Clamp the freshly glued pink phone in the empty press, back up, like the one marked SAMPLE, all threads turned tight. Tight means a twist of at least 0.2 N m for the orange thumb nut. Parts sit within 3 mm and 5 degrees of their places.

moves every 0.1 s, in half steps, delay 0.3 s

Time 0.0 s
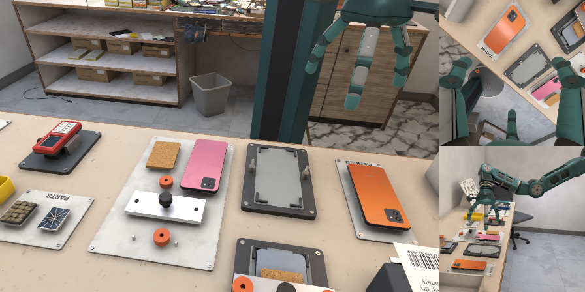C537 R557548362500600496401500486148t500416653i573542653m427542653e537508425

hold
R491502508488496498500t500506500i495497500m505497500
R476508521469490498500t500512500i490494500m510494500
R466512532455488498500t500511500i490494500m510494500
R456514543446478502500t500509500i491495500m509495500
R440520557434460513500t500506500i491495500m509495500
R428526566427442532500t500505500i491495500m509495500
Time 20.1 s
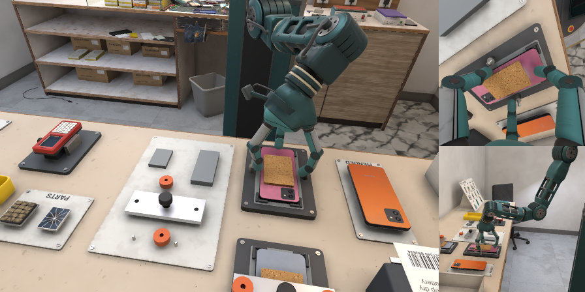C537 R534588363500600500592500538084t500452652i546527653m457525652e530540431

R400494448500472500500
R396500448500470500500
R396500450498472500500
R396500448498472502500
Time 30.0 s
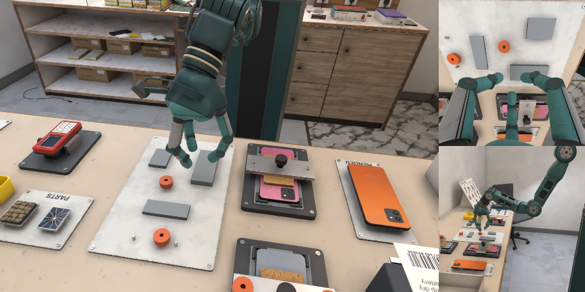C537 R484583352501600500561500579037t500473653i523513652m476514653e512540429

hold
hold
hold
R500526500
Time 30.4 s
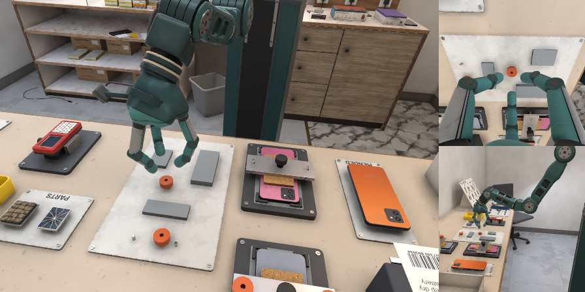C537 R477584351500600500561500579037t500473653i523513652m476514653e508538427

R500550500
R500558502
R500548500500500500500
R500536500
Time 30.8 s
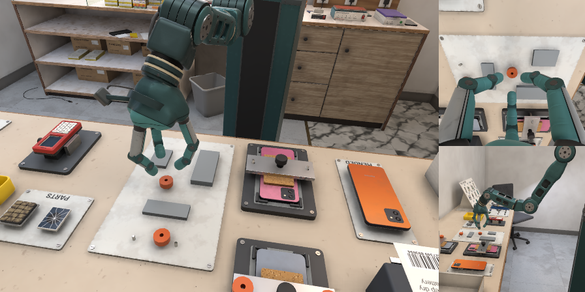C537 R477589351500600500561500579037t500473653i523513652m476514653e509538428

R500524500
R500512500
hold
hold
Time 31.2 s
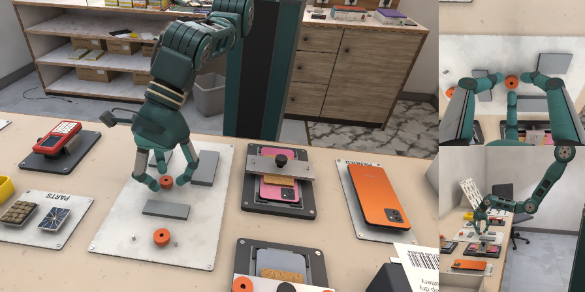C537 R477596351500600500561500579037t500473653i523513652m476514653e509538428

hold
Rt500505500i496498500m505497500
hold
Rt500505500i496498500m505497500
Rt500505500i496498500m505497500
Rt500505500i496498500m505497500
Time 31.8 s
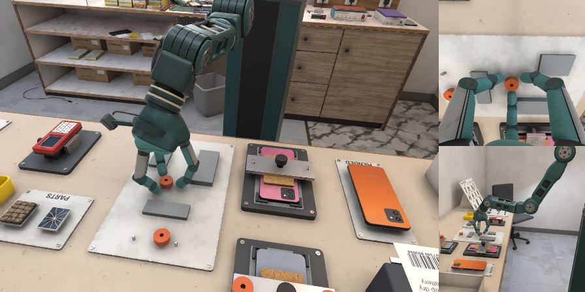C537 R478597351500600500561500579032t500476653i522513652m479512653e509539428

Rt500501499i496498500m501499499
Rt500506497i493496497m508495496
Rt500517491i480489488m522488486
Rt500521489i476486484m527485483
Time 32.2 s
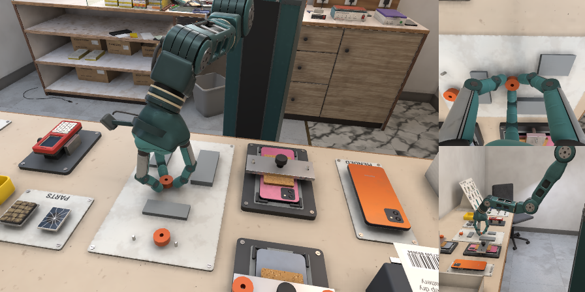C537 R477597351500600500561500579024t500480653i518511653m482510654e509539428

hold
R500488500m525486484
R500470500
R506444500500498500500t500519490
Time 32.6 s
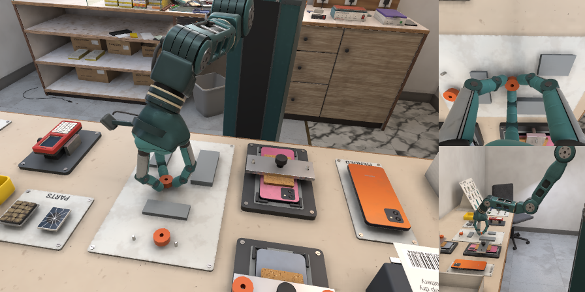C537 R478597351500600500561500579020t500482652i516509651m484509652e509539428

R516422501500494500500
R540424503500486500500
R572452507502478500500t500522488i474485482m527484481
R596482509502472500500t500524486i471483479m530482478
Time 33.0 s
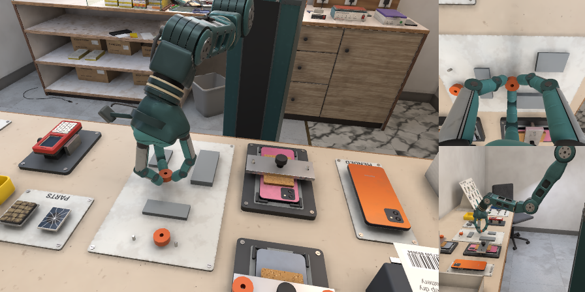C537 R478589351500600500560500580020t500482652i516509651m484509652e509539428

R606496510500468500500t500527484i469482476m533481474
R606500510500468498500t500522489i475485483m527484482
R604500510500468498500t500519491i478487486m524486485
R604500510500468498500t500520490i476486485m526485483
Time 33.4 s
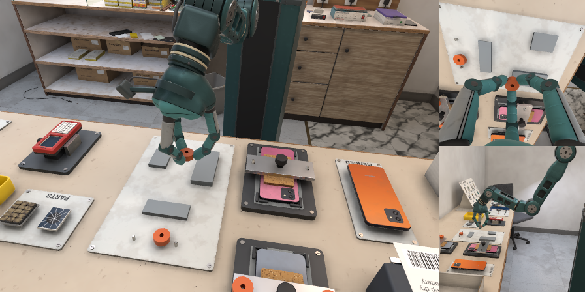C537 R493580353499600500547500588020t500482651i516509651m484509652e515541431

R604500510500468500500t500519490i478487486m524485484
R606502510502468500500
R606500510500468498500
R604500510500470498500
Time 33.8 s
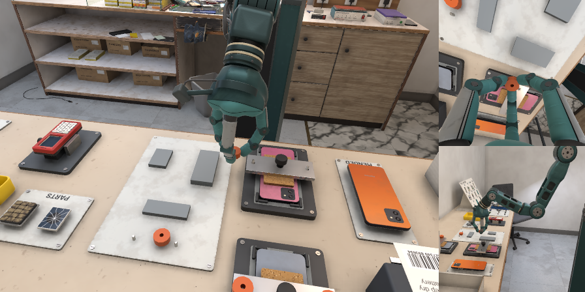C537 R515580355500600500525500597020t500482652i516509651m484509652e521542435

R602502510500470498500
R584508507500474500500
R556518506500482498500
R530520503500490498500t500521489i476486484m526484483
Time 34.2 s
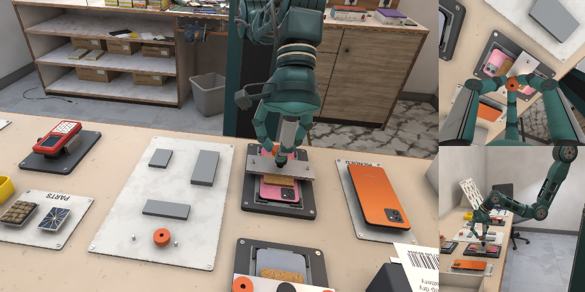C537 R536580357500600500503500600020t500482652i516509651m484509652e526542436

Rt500519490i478487486m524485485
hold
Rm524485484
R500500500
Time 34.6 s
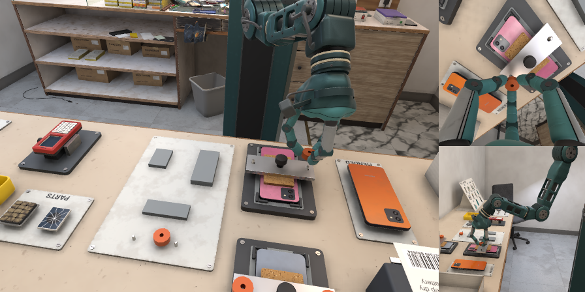C537 R547584358500600500492500600020t500482652i516509651m484509652e528543437

hold
R500502500e500492502
Re500484504
Re498474506
